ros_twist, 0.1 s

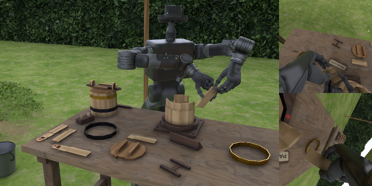R 535 -65 228, 82 -30 -49, 16 94 -32, 38, tips 15 19 124, 24 73 125, 6 73 125, -10 43 56, -22 41 51. L 590 -50 289, -52 -38 -77, -86 28 44, 18, tips 15 -31 125, 24 -63 125, 6 -64 126, -10 -40 66, -21 -39 60. Base. Camera 1555 -808 638, -89 34 -31, 36 93 0

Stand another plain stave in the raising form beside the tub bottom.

right_twist: {linear: {x: 0.000, y: 0.000, z: 0.000}, angular: {x: 0.00, y: 0.00, z: 0.00}}
right_gripper: {position: 0.023}
right_thumb: {thumb_x: 0.000, thumb_y: 0.000, thumb_z: 0.000}
right_index: {index_x: 0.000, index_y: 0.000, index_z: 0.000}
right_middle: {middle_x: 0.000, middle_y: 0.000, middle_z: 0.000}
right_ring: {ring_x: 0.000, ring_y: 0.000, ring_z: 0.000}
right_little: {little_x: 0.000, little_y: 0.000, little_z: 0.000}
left_twist: {linear: {x: -0.018, y: -0.014, z: -0.029}, angular: {x: 0.00, y: 0.00, z: 0.00}}
left_gripper: {position: 0.008}
left_thumb: {thumb_x: 0.000, thumb_y: -0.015, thumb_z: 0.000}
left_index: {index_x: 0.000, index_y: 0.013, index_z: 0.000}
left_middle: {middle_x: 0.000, middle_y: 0.018, middle_z: 0.000}
left_ring: {ring_x: 0.000, ring_y: 0.000, ring_z: 0.000}
left_little: {little_x: 0.000, little_y: 0.000, little_z: 0.000}
cmd_vel: {linear: {x: 0.000, y: 0.000}, angular: {z: 0.00}}
